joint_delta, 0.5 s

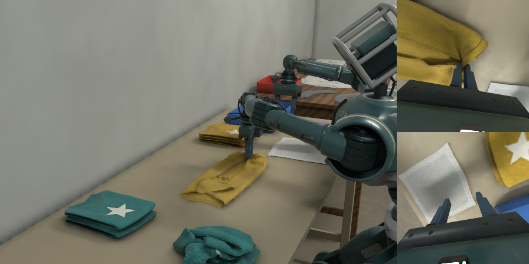R joints 117 75 -106 88 -68 97 -63, 429 -423 133, -1 27 -96, 98 -20 -6, 60. L joints 98 -17 -103 50 106 -84 65, 479 -142 33, -1 0 -100, 0 -100 0, 7. Torso joints 241. Base. Camera -97 1527 676, 41 -86 -30, -90 -43 0

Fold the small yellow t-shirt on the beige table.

R486490504496534479657500 L538547534548512467504501 B500500500
